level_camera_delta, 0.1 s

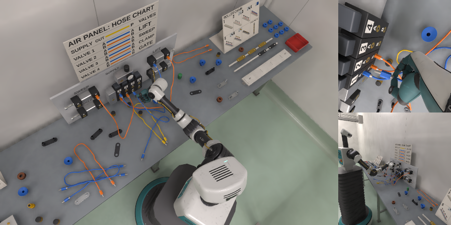R -65 1293 707, -87 44 -23, 34 86 38, 0, tips 17 37 106, 19 53 108, 7 45 62, -10 43 56, -22 42 51. Base. Camera 2301, 10 90 43, 99 -11 0

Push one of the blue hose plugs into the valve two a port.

R479537502496509497500t502514492i503487491m500499501r500500500l500500500 B500500500
